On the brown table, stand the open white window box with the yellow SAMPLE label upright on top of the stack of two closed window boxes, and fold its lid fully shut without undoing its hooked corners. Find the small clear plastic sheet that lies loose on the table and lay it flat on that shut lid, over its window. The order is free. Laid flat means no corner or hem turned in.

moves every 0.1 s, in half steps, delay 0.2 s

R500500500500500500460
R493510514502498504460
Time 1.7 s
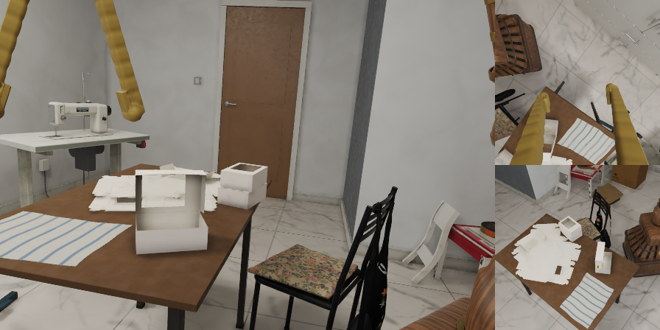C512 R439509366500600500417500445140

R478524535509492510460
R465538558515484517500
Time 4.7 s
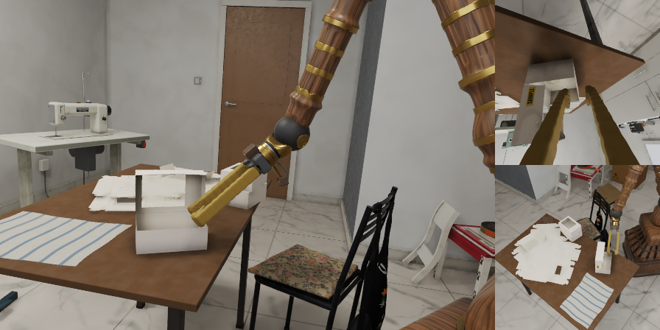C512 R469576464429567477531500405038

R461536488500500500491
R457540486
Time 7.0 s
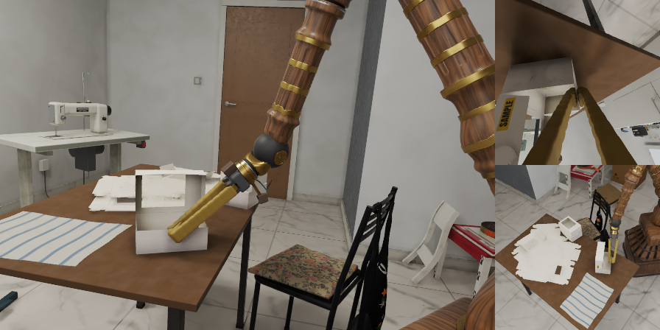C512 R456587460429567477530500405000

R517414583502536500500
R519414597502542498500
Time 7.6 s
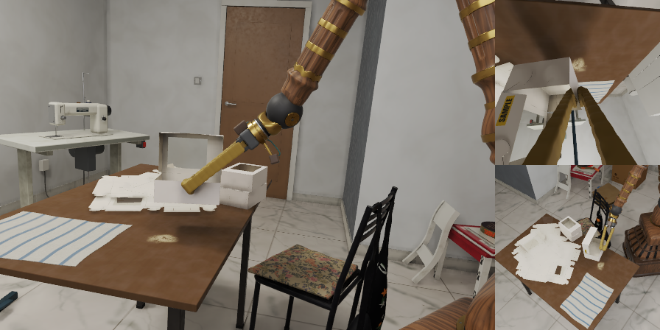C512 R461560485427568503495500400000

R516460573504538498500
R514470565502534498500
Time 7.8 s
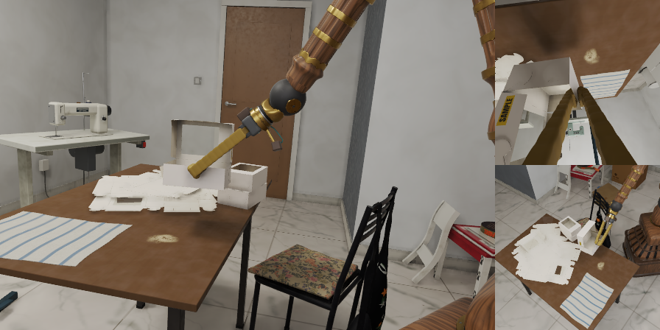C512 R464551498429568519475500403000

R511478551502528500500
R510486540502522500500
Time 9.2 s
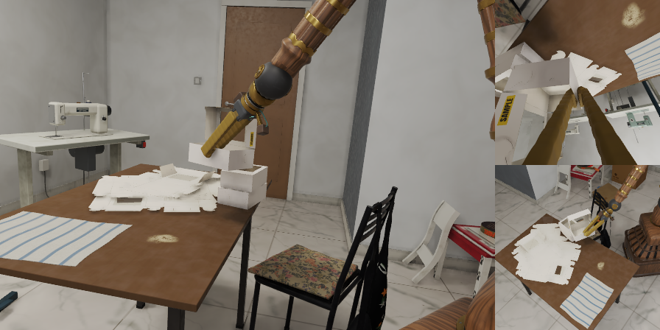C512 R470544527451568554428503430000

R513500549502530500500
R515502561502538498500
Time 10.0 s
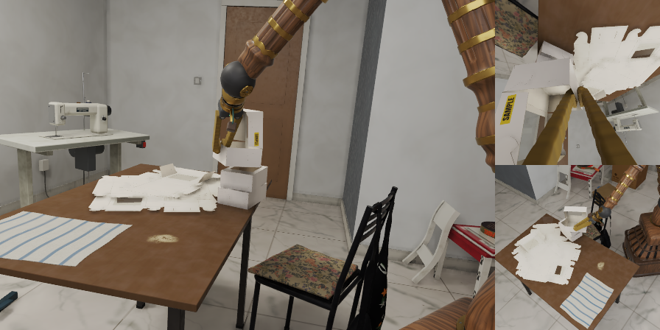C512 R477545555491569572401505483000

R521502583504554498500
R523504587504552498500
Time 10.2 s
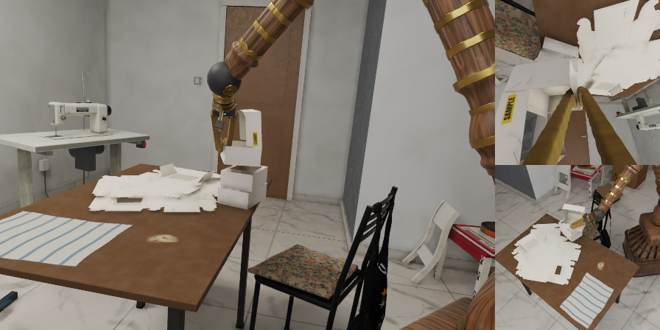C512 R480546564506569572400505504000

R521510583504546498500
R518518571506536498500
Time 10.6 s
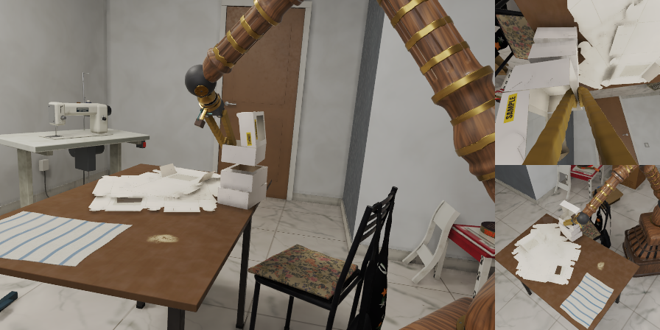C512 R484548582532568566408506538000

R500500506502502500500
R500498500
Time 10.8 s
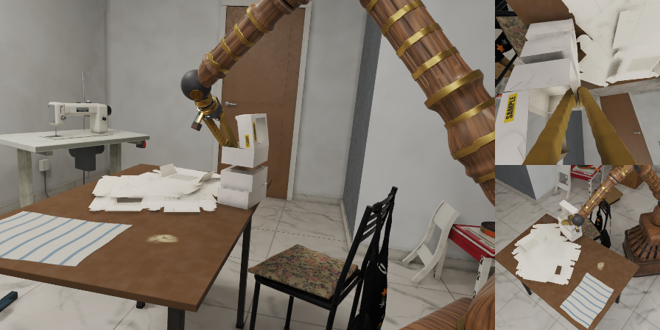C512 R485550585535567566409507541000

hold
R500506500
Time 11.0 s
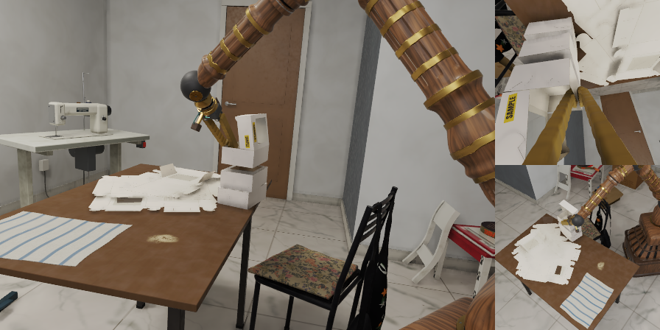C512 R485550585535567566409506542000

R502524502498500498500
R504534504
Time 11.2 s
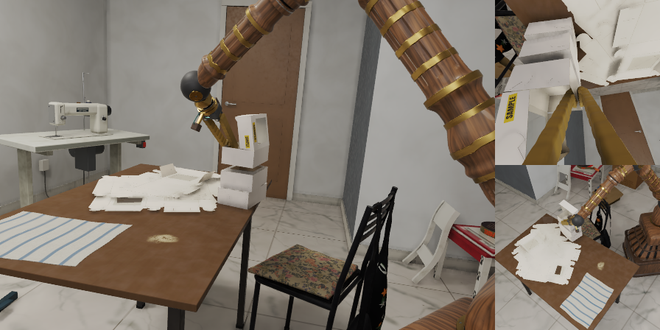C512 R485550585535567566409506542000

R502528502
R500516500500500500520
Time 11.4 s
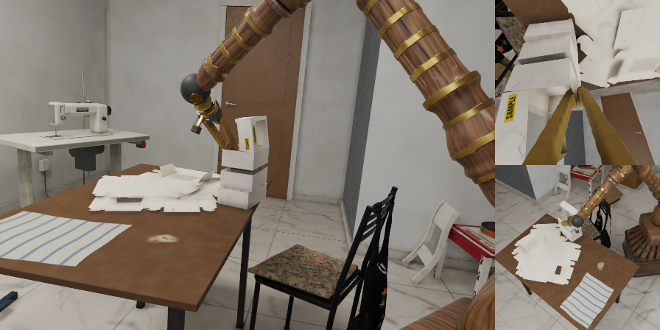C512 R485554585535567565409507542000

R500508500
hold
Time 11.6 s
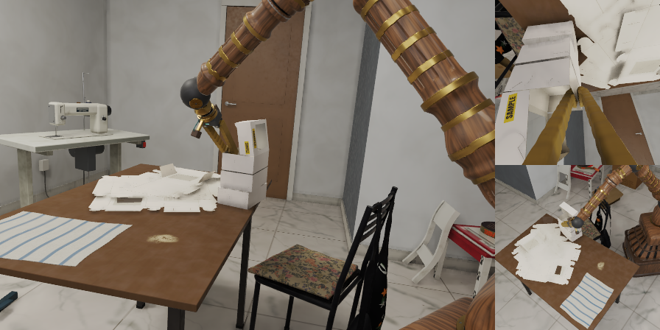C512 R485556586535567565409507542000

hold
hold
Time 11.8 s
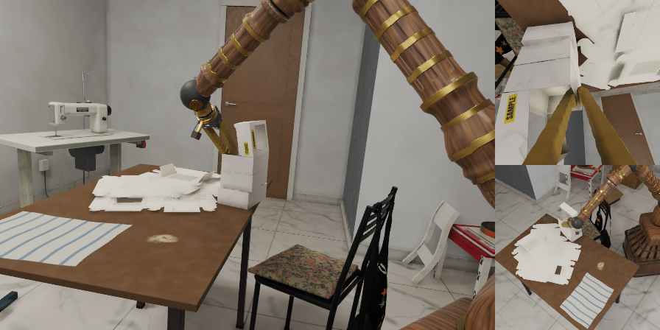C512 R485557586535567565409507542001

hold
hold
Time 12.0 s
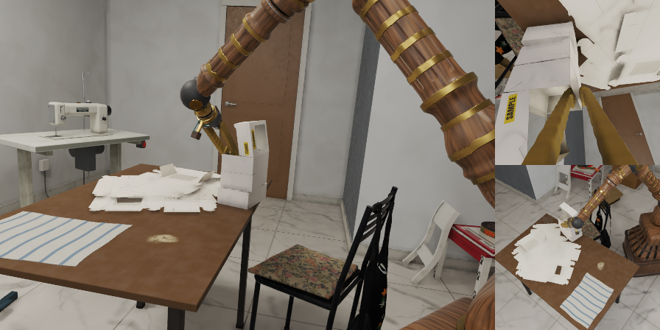C512 R485557586535567565409507542020

hold
hold
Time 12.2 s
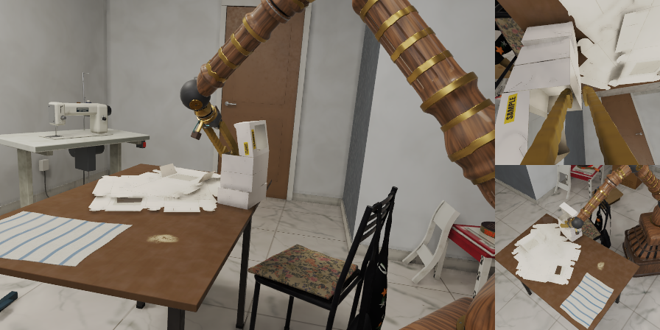C512 R485557586535567565409507542026

hold
R485478481
R470456462
R457438446
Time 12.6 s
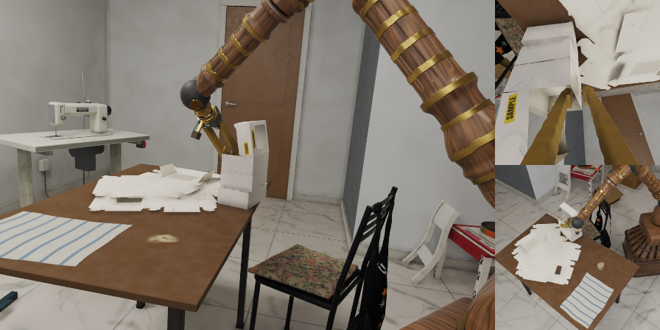C512 R484555584535567565409507542026

R455432440500500500497
R456428432502498504497
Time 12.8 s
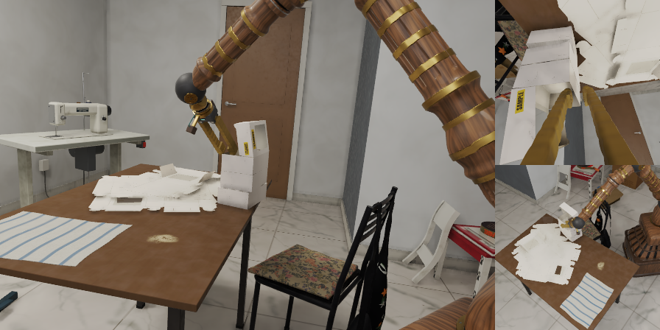C512 R480548578535567566409507542026

R466426430507496510500
R482426429517492517500
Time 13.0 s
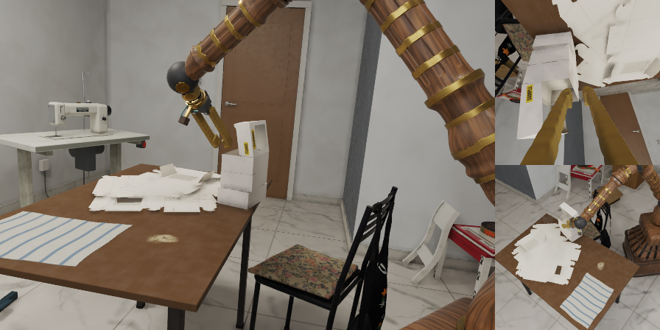C512 R475541571534567566409506541026

R498426430527486525500
R517434439528482531488
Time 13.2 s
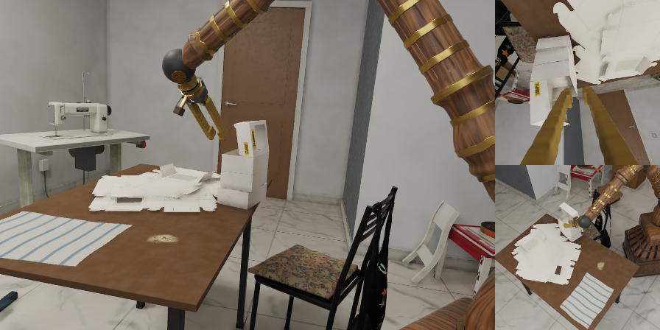C512 R472534565530565569408501540026

R533446452522480535500
R546456465516480539490
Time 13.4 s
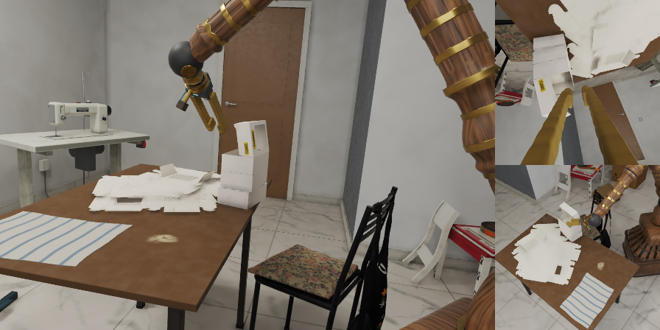C512 R474525556516558580406483531019

R561468479508482542500
R572478490502482544500
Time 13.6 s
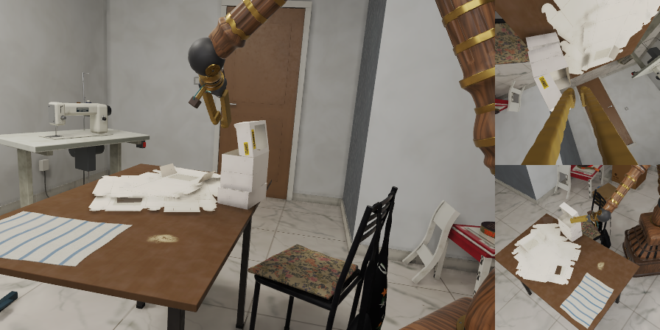C512 R479520552501553585408467522008

R572484498496484542500
R566490500492488538500
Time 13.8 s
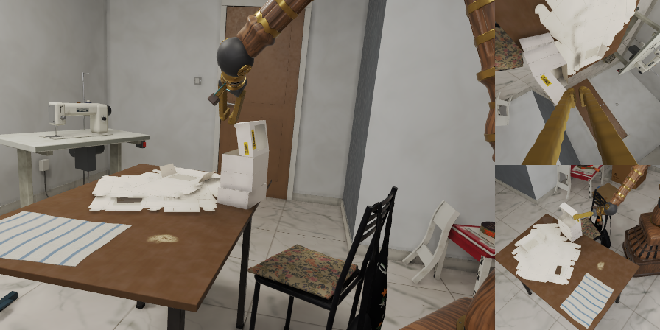C512 R487517551486551585414452515008

R560492503490490535500
R554492503490492529492
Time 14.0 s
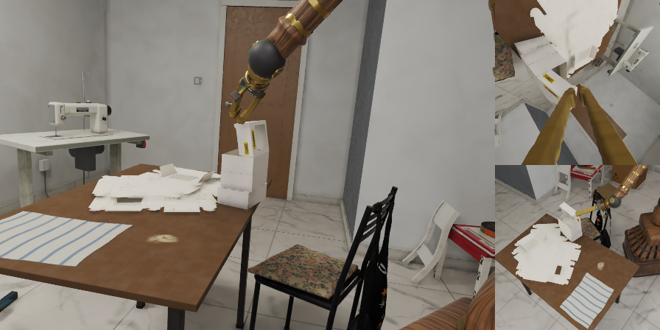C512 R494516551474550583421440512008

R548494503487494525500
R544494504487496521500
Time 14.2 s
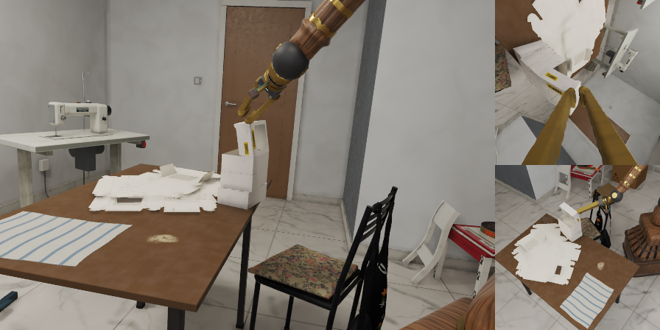C512 R500516551466550580428432512008

R542494502489496519500
R540494502489496519500
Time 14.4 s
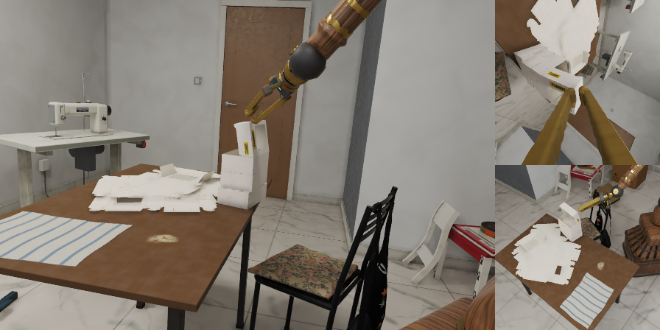C512 R504515551461550577433427513008

R538496504489498517500
R534498508489498513500
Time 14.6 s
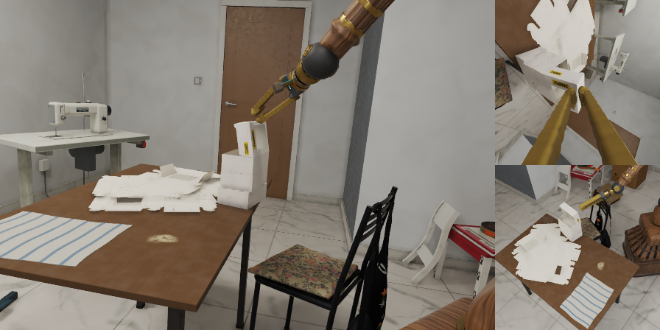C512 R510514551455551573439422516000

R533500510491500513500
R535500512491500513500
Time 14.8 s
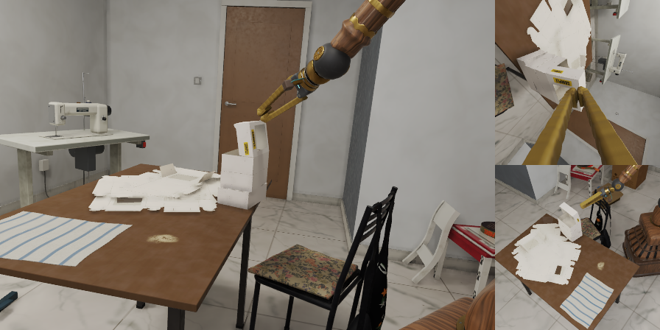C512 R514514552451551571443420519000

R531504516489500511500
R520510529487500511500
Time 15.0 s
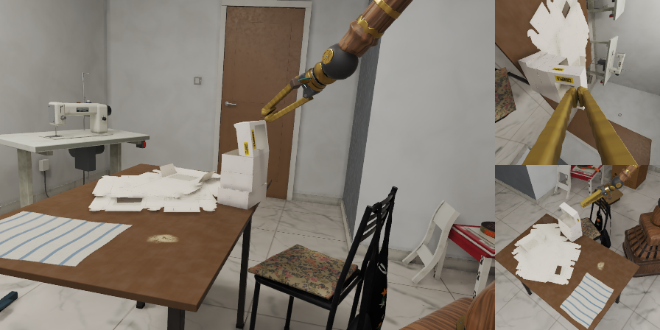C512 R517514553449551569447418522000

R510516540487500511500
R508520544487500511500
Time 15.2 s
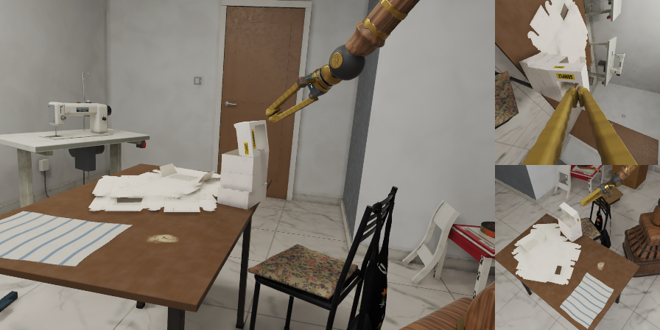C512 R520516556446553566450417526000

R501526552486502509500
R491532565484502509500
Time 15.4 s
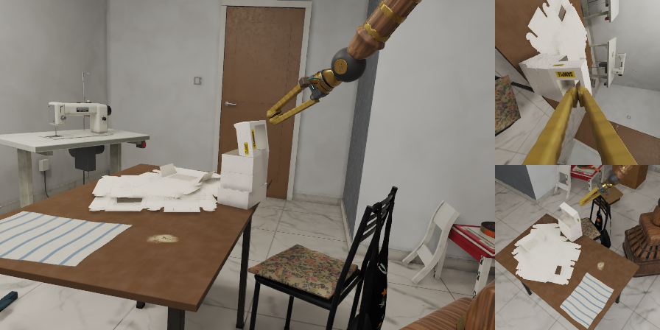C512 R521518561444554563454417530000

R489534565486502507500
R491530557488502507500
